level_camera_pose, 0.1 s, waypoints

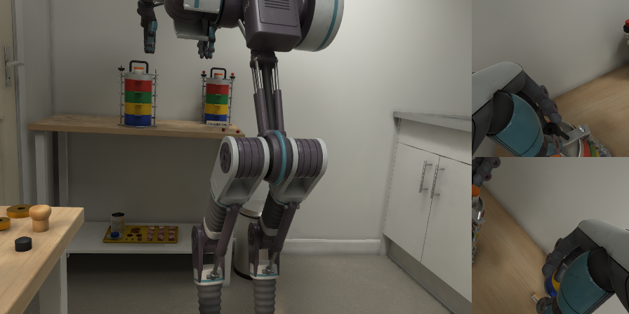R -133 -96 1745, 0 100 0, -49 0 87, 35, tips 21 31 153, 34 86 155, 9 86 154. L -382 -101 1728, 1 100 -1, 26 -1 -97, 16, tips 21 -38 153, 34 -73 155, 8 -76 154. Base. Camera 1023, 1 20 98, 100 -7 0
R467476686500600500451500587035t500500500i500500500m500500500 L405475682501600499526499403016t500500500i500500500m500500500 B500500500

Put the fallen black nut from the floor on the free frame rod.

R467476686500600500451500587034 L411482688500600501532501405002t503485496i498508497m500506497
